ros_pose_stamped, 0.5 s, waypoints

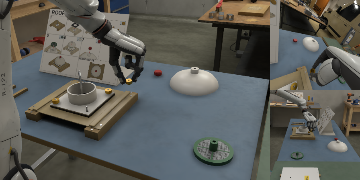R 659 81 113, 1 0 -100, 68 -73 0, 8, tips 21 45 176, 23 85 178, 10 63 90, -14 60 80, -31 59 72. Base. Camera -95 -347 526, 78 42 -47, 46 -89 -4
pose: {position: {x: 0.6591, y: 0.0806, z: 0.1127}, orientation: {x: 0.931, y: 0.365, z: 0.004, w: 0.000}}
gripper: {position: 0.0080}
thumb: {thumb_x: 0.0215, thumb_y: 0.0445, thumb_z: 0.1765}
index: {index_x: 0.0228, index_y: 0.0845, index_z: 0.1779}
middle: {middle_x: 0.0095, middle_y: 0.0631, middle_z: 0.0898}
ring: {ring_x: -0.0145, ring_y: 0.0599, ring_z: 0.0798}
little: {little_x: -0.0311, little_y: 0.0593, little_z: 0.0722}
base: {forward: 0.0000, left: 0.0000, turn_left: 0.000}

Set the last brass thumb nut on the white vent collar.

pose: {position: {x: 0.5372, y: 0.1430, z: 0.1124}, orientation: {x: 0.897, y: 0.443, z: -0.001, w: -0.009}}
gripper: {position: 0.0000}
thumb: {thumb_x: 0.0231, thumb_y: 0.0562, thumb_z: 0.1734}
index: {index_x: 0.0242, index_y: 0.0735, index_z: 0.1746}
middle: {middle_x: 0.0094, middle_y: 0.0626, middle_z: 0.0899}
ring: {ring_x: -0.0148, ring_y: 0.0603, ring_z: 0.0795}
little: {little_x: -0.0303, little_y: 0.0589, little_z: 0.0724}
base: {forward: 0.0001, left: 0.0000, turn_left: 0.000}
